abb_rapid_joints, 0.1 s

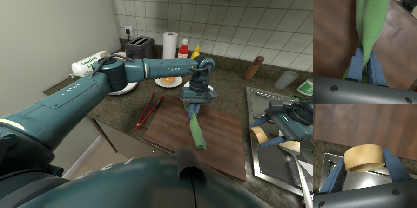R joints 106 76 -113 114 103 -74 110, 384 -311 113, -3 25 -97, 97 24 3, 62. L joints 84 0 -89 67 -78 93 -101, 429 -70 105, -31 -6 -95, -20 98 1, 10. Torso joints 479. Base. Camera 107 18 495, 66 15 -73, 22 -98 0
T_ROB_R: MoveAbsJ [105.6,75.9,-113.1,113.9,103.2,-74.3,110.5], vmax, fine, tool0;
T_ROB_R: g_MoveTo 62.0;
T_ROB_L: MoveAbsJ [83.9,0.3,-88.6,67.4,-78.3,92.8,-100.9], vmax, fine, tool0;
T_ROB_L: g_MoveTo 10.0;
Set_torso [479.4];
Set_base [0.0,0.0,0.0];

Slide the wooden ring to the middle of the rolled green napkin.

T_ROB_R: MoveAbsJ [102.2,82.6,-112.5,113.1,113.8,-69.2,111.9], vmax, fine, tool0;
T_ROB_R: g_MoveTo 57.2;
T_ROB_L: MoveAbsJ [83.8,0.5,-88.1,68.9,-78.2,90.4,-92.0], vmax, fine, tool0;
T_ROB_L: g_MoveTo 7.3;
